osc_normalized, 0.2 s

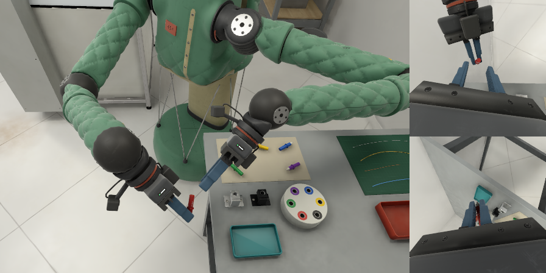R 725 485 146, -14 69 -71, -29 -72 -63, 10. L 657 489 196, 80 -18 -58, -60 -29 -74, 41. Camera 923 632 725, -54 -32 -78, -58 81 7

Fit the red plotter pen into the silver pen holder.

[0.000, -0.001, 0.000, 0.000, 0.000, 0.000, 1.00, 0.014, -0.009, -0.010, 0.000, 0.000, 0.000, 0.25]
